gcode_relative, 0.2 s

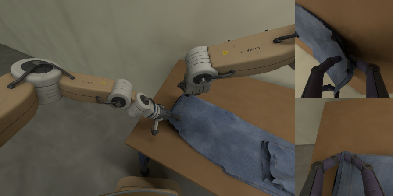R 533 -169 899, 63 -18 -76, -42 -90 -14, 0, tips 0 -11 145, 0 6 144. L 405 -105 831, 24 -66 -71, 34 74 -58, 13, tips 0 17 145, 0 -13 145. Base. Head 3 49. Camera 105 4 1318, 66 4 -75, 6 -100 0

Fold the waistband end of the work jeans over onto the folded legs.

T2 G91 G1 X1.6 Y3.1 Z-0.9 A0.0 B0.0 C0.0 S0.0
T2 M100 (thumb) 0.0 -22.8 -13.6
T2 M100 (index) 0.0 30.3 -21.0
